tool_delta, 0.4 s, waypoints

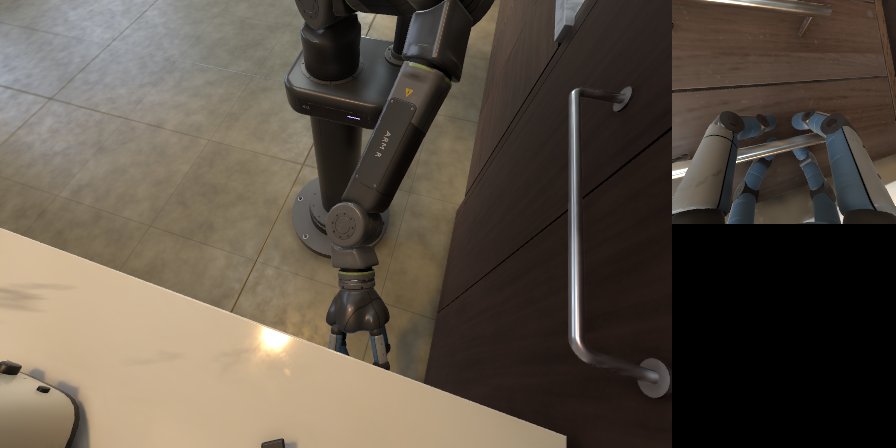R 21 560 7, 2 45 -89, 59 -73 -36, 30, tips 0 -24 146, 23 0 147, 0 23 146, -18 1 144. Camera 1360, -3 89 46, 100 3 0

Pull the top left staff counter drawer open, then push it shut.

R500499501500500500512t500492500i508500499m500509500r477499505
